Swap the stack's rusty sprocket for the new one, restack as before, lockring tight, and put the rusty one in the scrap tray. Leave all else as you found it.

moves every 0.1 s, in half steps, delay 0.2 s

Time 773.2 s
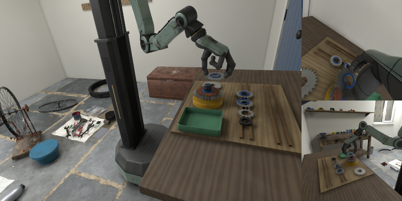C529 R562578437500600500584500447065t520515649i531597650m508601650r487552567e492555516

R586506543
R584506544
R586508543
R582516541
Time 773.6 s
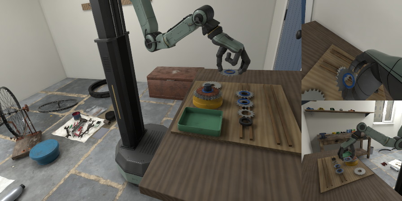C529 R581580447500600500585501447065t520515649i531597650m508601650r487552567e498554517

R576530538
R560550531
R541564521
R524568513
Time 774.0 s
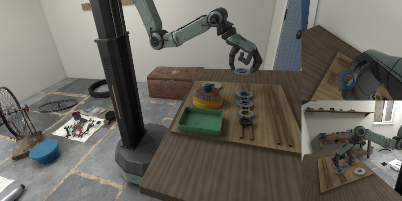C529 R599585455499600500585501447065t520515649i531597650m508601650r487552567e506552518

R509560505
R500540500
R497518500
hold
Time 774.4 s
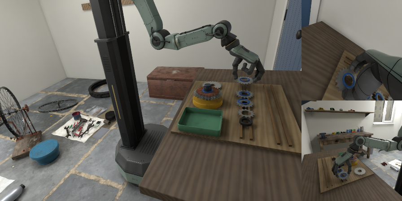C529 R604599458500600500585501447065t520515649i531597650m508601650r487552567e507552520

hold
hold
hold
R500512497
R500522497
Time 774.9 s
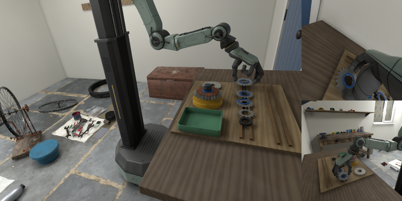C529 R604600458500600500585500447065t520515649i531597650m508601650r487552567e506552520

R502522499
R500516500
hold
hold
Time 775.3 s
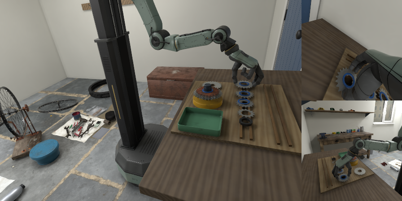C529 R604604458500600500585500447065t520515649i531597650m508601650r487552567e506552520

hold
hold
R500502500t501512499i500496500m500493499r500499501
Rt500501501i500504501m500500499r500498505
Rt500489500i500512500m500508500r500500508
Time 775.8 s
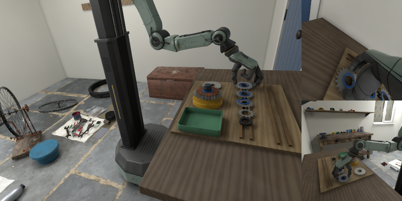C529 R604605458500600500585500447065t520515649i531597650m508601650r487552567e506552520

Rt500484500i500515500m500511500r500498510
Rt500483499i500512499r500498508
Rt500490499i500505500
Rt500498500
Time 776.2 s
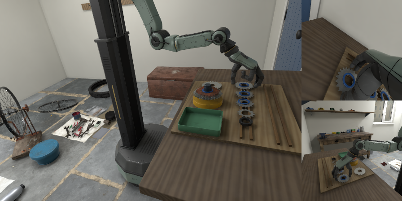C529 R604605458500600500585500447088t520503649i531610650m508610650r487549577e506552520

hold
hold
Rt500501500
R500486500
R500464500
